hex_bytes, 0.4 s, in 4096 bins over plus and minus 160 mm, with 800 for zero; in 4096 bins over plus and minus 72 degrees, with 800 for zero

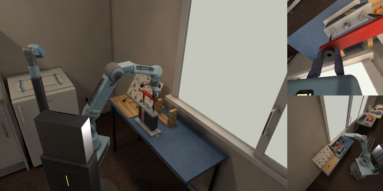R 101 775 1334, 0 100 0, -29 0 96, 28. Base. Camera 1108, 2 50 86, 100 -3 0

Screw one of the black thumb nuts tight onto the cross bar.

7CB7F48028008019E6FFF800800800
